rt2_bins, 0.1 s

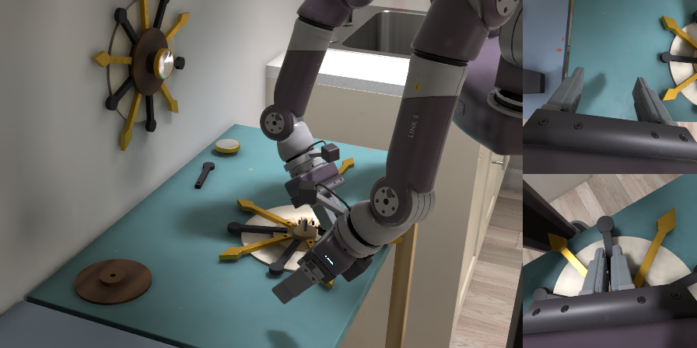R 317 78 862, -46 45 -77, 70 72 0, 11. L 409 314 927, 56 -33 -76, -50 -87 1, 70. Base. Camera 482 1223 1550, -2 -89 -45, -100 2 1

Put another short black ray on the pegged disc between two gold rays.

0 128 128 127 128 128 128 255 128 128 128 128 128 128 66 128 128 128
